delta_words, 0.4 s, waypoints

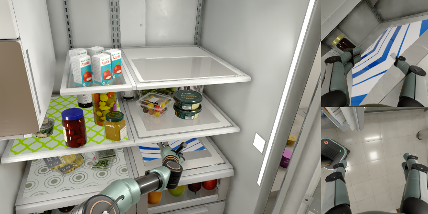R 802 556 57, 15 92 37, 97 -21 12, 126, tips 0 -75 146, 12 74 147, -12 74 147. L 68 625 849, 7 22 97, 75 64 -19, 68, tips 0 47 146, 12 -38 147, -12 -39 147. Camera 1696, 2 46 89, 100 -4 0

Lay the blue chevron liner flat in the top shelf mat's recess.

R up 1 near 1 tipaway 0 L right 2 up 8 tipaway 2 cw 12 tipleft 22 close 10t500496500i500506500m500506500
